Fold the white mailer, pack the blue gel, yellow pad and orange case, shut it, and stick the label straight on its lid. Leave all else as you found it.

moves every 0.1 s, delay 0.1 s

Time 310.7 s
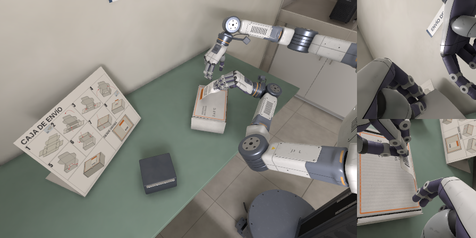C549 R544653458508599507428510432068t516505624i524588626m506588626r491540566l478539559e635615465 L544647429411542515541591492000t515460623i522449625m503449625r488454621l472451609e566650342

hold
L498506503498501500500
L497512503497501500500t501490497i499509497m501503499
L497516502
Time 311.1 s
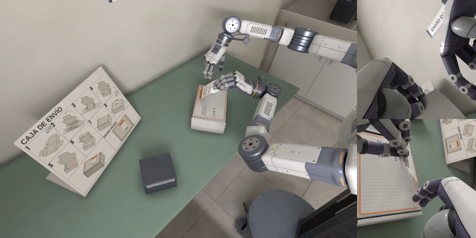C549 R543653457508599507428511432068t516505624i524588626m506588626r491540566l478539559e635615465 L544647429411542516541591492000t515460623i522449625m503449625r488454621l472451609e566650342

R499501498 L499516500
R494505489500499500500 L502515500
R488509479 L505515499
R484512472 L508517499499500499500
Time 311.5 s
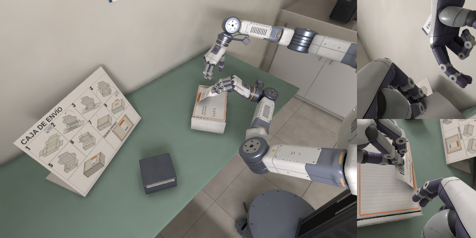C549 R543654457508599507428511432068t516505624i524588626m506588626r491540566l478539559e634615464 L543653430411543515541590490000t515461624i522451625m504449626r488454621l472451609e568653341

R483512471500499500500 L511519497499500496500e507507499
R486515472 L512520497499500493500e507507500
R489518474500499500500 L512520498498500491500
R493523477500499500500 L508519499498500490500
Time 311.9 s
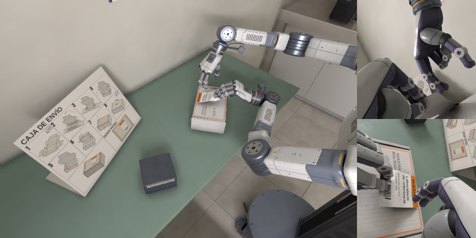C549 R537659445508599507429511430068t516505624i524588626m506588626r491540566l478539559e629618460 L547660429413546515545589489000t515461624i522451625m504449626r488454621l472451609e570655341

R496525480e498510495 L505516500498500490500
R499521488 L502511499499500493500
R500516495 Lt502488496i498506497m500504498
R500510500m500501500
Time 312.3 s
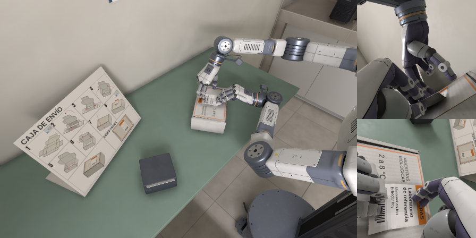C549 R535667438508599507430511430067t516505624i524588626m506587625r491540566l478539559e627621458 L550667429419557514556582487000t515461624i522451625m504449626r488453621l472451609e573658340

R501512501i500502500
Rm500503500
Rm500504500
Ri501504500 Lt501488496m500502499r500503498
